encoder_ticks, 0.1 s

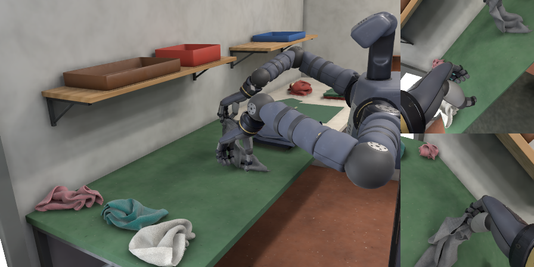R joints 114 37 -106 112 62 -71 82, 571 -110 192, 14 0 -99, 99 0 14, 0, tips 15 52 119, 21 62 126, 2 57 124, -12 53 122, -28 55 109. L joints 102 80 -86 121 96 -65 7, 459 289 193, 0 0 -100, -82 58 0, 52, tips 15 -13 124, 21 -80 125, 4 -80 125, -13 -81 122, -27 -83 109. Torso joints 605. Base. Camera 271 1321 647, 27 -91 -32, -96 -26 -5
3343,2471,844,3322,2758,1236,2979,0,15,52,119,21,62,126,2,57,124,-12,53,122,-28,55,109,3210,2962,1065,3421,3138,1304,2123,52,15,-13,124,21,-80,125,4,-80,125,-13,-81,122,-27,-83,109,605,0,0,2048

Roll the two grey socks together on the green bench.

3306,2454,826,3273,2723,1274,2973,0,21,79,101,20,35,114,4,46,119,-12,54,122,-27,55,109,3209,2963,1065,3422,3137,1306,2123,52,15,-14,124,21,-80,125,4,-79,125,-13,-81,122,-27,-83,109,606,0,0,2048
